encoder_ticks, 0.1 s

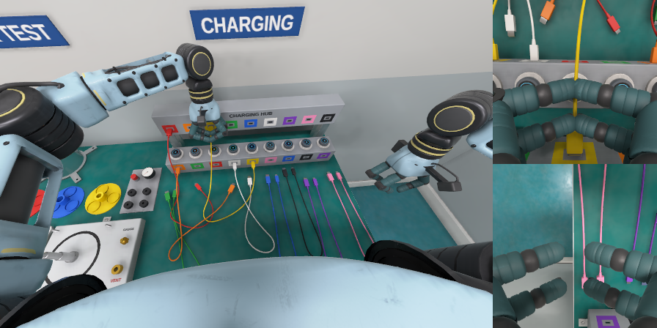R joints 89 106 -88 131 95 -101 -64, 268 -405 920, -20 0 -98, 0 100 0, 14, tips 19 -15 109, 19 15 109, -19 15 109, -19 -15 109. L joints 94 21 -94 77 106 -96 -33, 476 71 927, -24 0 -97, -1 100 1, 0, tips 19 4 108, 19 -5 108, -19 -5 109, -19 6 109. Torso joints 644. Base. Head -6 57. Camera 119 -8 1331, 54 -5 -84, -10 -100 0
3057,3249,1045,3538,3134,904,1315,14,19,-15,109,19,15,109,-19,15,109,-19,-15,109,3116,2284,976,2922,3251,955,1670,0,19,4,108,19,-5,108,-19,-5,109,-19,6,109,644,0,0,2048,1984,2701

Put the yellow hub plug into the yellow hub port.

3056,3241,1044,3530,3134,905,1315,14,19,-15,109,19,15,109,-19,15,109,-19,-15,109,3112,2255,976,2854,3244,948,1634,0,19,-8,97,19,13,90,-19,15,88,-19,-14,88,644,0,0,2048,1984,2701
